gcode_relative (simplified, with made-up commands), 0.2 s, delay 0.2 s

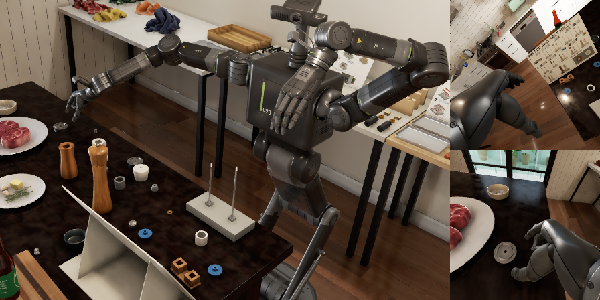R 390 -812 60, 49 -11 -87, -22 -98 0, 46, tips 15 5 124, 15 89 126, 6 44 74, -10 40 66, -22 39 60. L 397 276 492, 0 0 -100, -100 0 0, 96, tips 15 12 123, 21 -106 124, 4 -106 125, -13 -107 122, -28 -104 102. Base. Camera 1318 893 1056, -64 -57 -52, -69 72 7

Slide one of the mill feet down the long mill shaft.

T1 G91 G1 X8.2 Y0.2 Z-5.6 A0.0 B0.0 C0.0 S46.6
T2 G91 G1 X0.5 Y0.1 Z-0.2
